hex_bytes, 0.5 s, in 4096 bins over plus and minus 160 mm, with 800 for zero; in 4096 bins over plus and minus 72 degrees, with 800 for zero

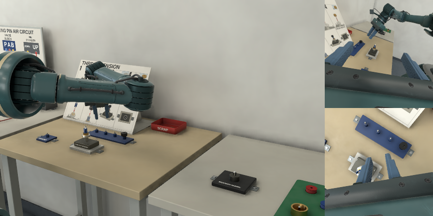R -239 450 1412, -2 91 42, 98 -6 18, 29. L -601 332 1508, 93 7 -37, -36 -6 -93, 110. Base. Camera 574, 0 29 96, 100 1 0

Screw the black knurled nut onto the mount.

870B3C9B88A9668662AB1800800800800800800000800800800
